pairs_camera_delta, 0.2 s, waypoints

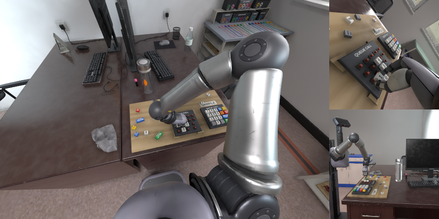R 69 77 567, 0 57 82, 98 -18 12, 7, tips 13 27 105, 12 55 106, 5 38 54, -9 35 49. Base. Camera 573, 0 -57 -82

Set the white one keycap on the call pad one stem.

position x=-1 y=+8 z=+10 grip=-7 thumb thumb_x=+1 thumb_y=+10 thumb_z=-3 index index_x=+1 index_y=-9 index_z=-2 middle middle_x=+0 middle_y=+0 middle_z=+0 ring ring_x=+0 ring_y=+0 ring_z=+0 | base forward=+0 left=+0 turn_left=+0.0
